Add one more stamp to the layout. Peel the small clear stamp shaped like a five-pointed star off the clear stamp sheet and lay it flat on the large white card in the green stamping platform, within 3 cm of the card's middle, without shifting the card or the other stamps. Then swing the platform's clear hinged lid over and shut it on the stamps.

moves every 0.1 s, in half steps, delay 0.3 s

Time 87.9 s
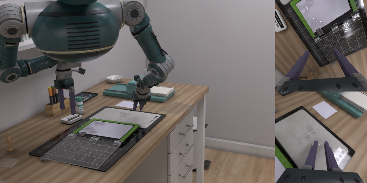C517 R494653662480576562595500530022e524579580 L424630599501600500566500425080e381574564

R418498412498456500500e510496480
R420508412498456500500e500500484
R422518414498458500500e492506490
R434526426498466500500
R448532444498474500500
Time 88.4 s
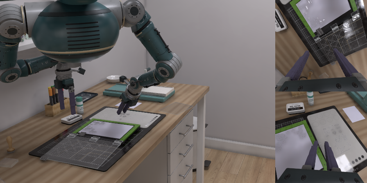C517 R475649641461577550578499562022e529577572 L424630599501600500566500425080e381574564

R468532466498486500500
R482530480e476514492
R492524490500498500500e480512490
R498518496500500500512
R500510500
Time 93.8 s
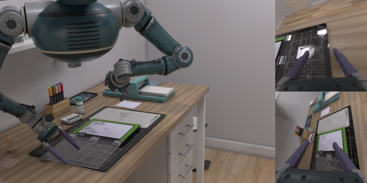C517 R475608595478557579569567471079e539569568 L436660556571569486462521410080e372580531

L500498504510500496500
L500486502522500492500
L500472500530498488500
L498462498534500486500
L498452496532500484500
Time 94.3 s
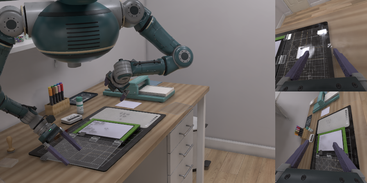C517 R475608595478557579569567471079e539569568 L436661557571569487462522410080e373580532

L500442496532500486500
L500434500530500486500
L502428504528500488500
L504424510528500488500
L506420514530498488500
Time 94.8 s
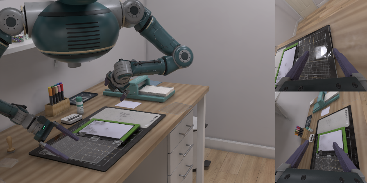C517 R475608595478557579569567471079e539569569 L436651556579562505466550420080e367575520

L508422518532496488500
L510426520534496490500
L512434522532496490500e504484468
L516444524528496490500e534502452
L516448528526496490500e570518434
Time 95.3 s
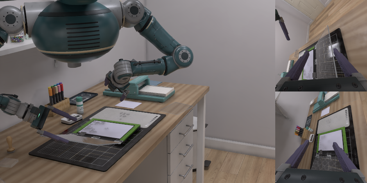C517 R475608595478557579569567471079e539569569 L436632559584551521473571435080e361566512

L518446538520494494500e562518450
L520442552514492498500
L526440566512490500500
L530444574512490500500
L534452574510492500500
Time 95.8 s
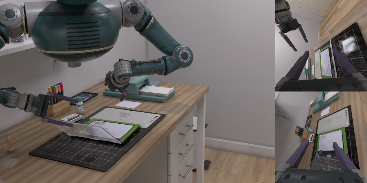C517 R475608595478557579569567471079e539569569 L440618565586538535480586453080e370566500

L534460574508492500500
L532470572508492500500
L528480568508492500500
R502500504 L526488562508494500500
R504502510 L524494556506494500500
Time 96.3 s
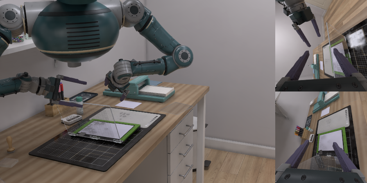C517 R475608595478557579569567471079e539569568 L447605583582536544483590460080e374574507

R508502520 L520498548504494500500
R512504530 L518500538504496500500
R518508540 L512502528
R522512548 L508502520
R524520554
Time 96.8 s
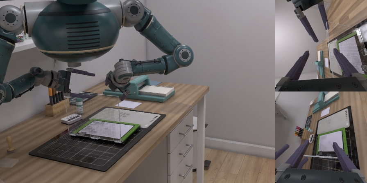C517 R475608597478557579569567471079e540568570 L453602598580533551485592464080e383582516

R528526562498500498500
R530538568 L500500500
R530546572
R528558570
R526564564498500498500
